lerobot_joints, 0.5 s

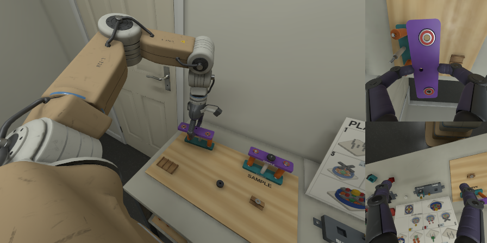R joints 145 29 -111 108 -83 46 74, 337 -231 308, 0 0 -100, 0 100 0, 126, tips 0 -74 146, 0 74 147. L joints 122 42 -123 97 -76 20 164, 411 355 143, 0 0 -100, -92 -39 0, 38, tips 0 27 130, 0 -27 130. Torso joints 467. Base. Head 48 39. Camera 81 65 548, 52 58 -63, 75 -67 0
{"right_j1.pos": 145.0, "right_j2.pos": 28.5, "right_j3.pos": -110.5, "right_j4.pos": 108.2, "right_j5.pos": -83.5, "right_j6.pos": 45.6, "right_j7.pos": 73.7, "right_grip.pos": 100, "right_thumb_x.pos": 0.0, "right_thumb_y.pos": -74.4, "right_thumb_z.pos": 146.1, "right_index_x.pos": 0.0, "right_index_y.pos": 73.6, "right_index_z.pos": 146.7, "left_j1.pos": 121.9, "left_j2.pos": 42.5, "left_j3.pos": -123.0, "left_j4.pos": 97.2, "left_j5.pos": -75.8, "left_j6.pos": 19.9, "left_j7.pos": 164.0, "left_grip.pos": 30, "left_thumb_x.pos": 0.0, "left_thumb_y.pos": 27.0, "left_thumb_z.pos": 129.8, "left_index_x.pos": 0.0, "left_index_y.pos": -27.5, "left_index_z.pos": 129.6, "t1.pos": 467.2, "forward.pos": 0.0, "left.pos": 0.0, "turn_left.pos": 0.0, "pan.pos": 48.2, "tilt.pos": 38.6}

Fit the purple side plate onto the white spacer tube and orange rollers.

{"right_j1.pos": 145.0, "right_j2.pos": 28.5, "right_j3.pos": -110.6, "right_j4.pos": 108.2, "right_j5.pos": -83.5, "right_j6.pos": 45.6, "right_j7.pos": 73.7, "right_grip.pos": 100, "right_thumb_x.pos": 0.0, "right_thumb_y.pos": -74.4, "right_thumb_z.pos": 146.1, "right_index_x.pos": 0.0, "right_index_y.pos": 73.6, "right_index_z.pos": 146.8, "left_j1.pos": 121.0, "left_j2.pos": 38.4, "left_j3.pos": -124.7, "left_j4.pos": 85.5, "left_j5.pos": -76.4, "left_j6.pos": 23.4, "left_j7.pos": 156.2, "left_grip.pos": 18, "left_thumb_x.pos": 0.0, "left_thumb_y.pos": 15.2, "left_thumb_z.pos": 124.6, "left_index_x.pos": 0.0, "left_index_y.pos": -9.0, "left_index_z.pos": 121.6, "t1.pos": 467.2, "forward.pos": 0.0, "left.pos": 0.1, "turn_left.pos": 0.0, "pan.pos": 48.2, "tilt.pos": 38.6}
